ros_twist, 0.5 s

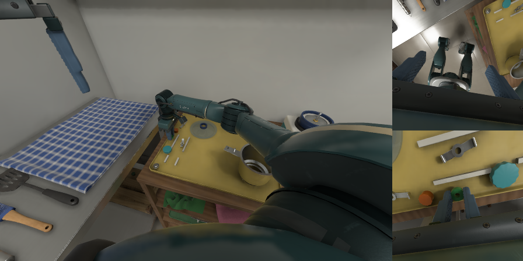R 594 -239 809, 0 0 -100, -62 78 0, 21. L 351 33 1225, 0 0 -100, 0 -100 0, 110. Base. Head -35 42. Camera 98 -48 1310, 61 -43 -67, -57 -82 0

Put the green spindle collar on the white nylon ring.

right_twist: {linear: {x: -0.067, y: -0.123, z: 0.157}, angular: {x: 0.00, y: -0.01, z: -0.02}}
right_gripper: {position: 0.013}
left_twist: {linear: {x: 0.000, y: 0.000, z: 0.000}, angular: {x: 0.00, y: 0.00, z: 0.00}}
left_gripper: {position: 0.110}
cmd_vel: {linear: {x: 0.000, y: 0.000}, angular: {z: 0.000}}
head: {pan: 0.00, tilt: 0.00}
